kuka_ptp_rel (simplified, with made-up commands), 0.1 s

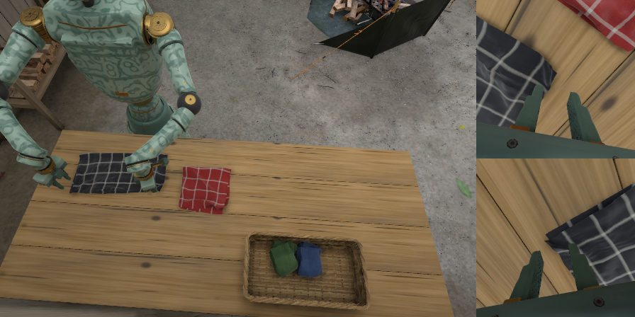R joints 86 23 -98 68 107 -86 -2, 580 -156 857, 6 0 -100, -96 27 -6, 34. L joints 72 29 -72 68 101 -105 2, 574 217 857, -1 -1 -100, 93 38 -1, 33. Torso joints 330. Base. Camera 990 580 1900, -48 -2 -88, -6 100 1

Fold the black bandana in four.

R: PTP_REL {A1 1.48, A2 2.08, A3 -0.36, A4 4.28, A5 1.00, A6 -0.89, A7 5.16}
R: GRIP(35.5)
L: PTP_REL {A1 0.75, A2 0.65, A3 -0.13, A4 2.83, A5 1.19, A6 -1.48, A7 0.54}
